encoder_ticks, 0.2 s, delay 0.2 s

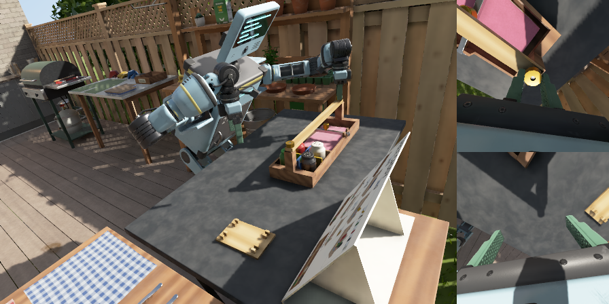R joints 144 69 -79 122 113 -111 8, 388 -329 1014, 0 -1 -100, 77 -64 1, 110. L joints 119 39 -62 94 88 -116 -101, 541 239 963, -1 1 -100, -43 90 1, 27. Torso joints 312. Base. Camera 990 -1010 1425, -61 64 -47, 77 62 -17
3687,2835,1144,3438,3333,785,2134,110,3402,2496,1346,3120,3053,725,899,27,312,0,0,2048

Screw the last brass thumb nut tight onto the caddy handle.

3687,2835,1144,3438,3333,785,2134,110,3405,2496,1341,3118,3056,726,474,24,312,0,0,2048
